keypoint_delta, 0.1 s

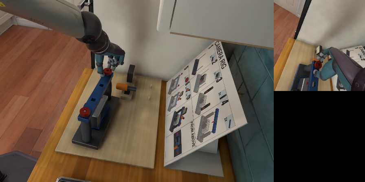R -55 474 611, 1 100 -2, 49 1 87, 38, tips 15 20 124, 24 73 125, 6 74 125, -10 40 66, -22 39 59. Camera 643, 7 68 73, 99 -10 0

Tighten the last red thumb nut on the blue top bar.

R501500500498500501498500501t500500500i500500500m500501500r500500500l500500500
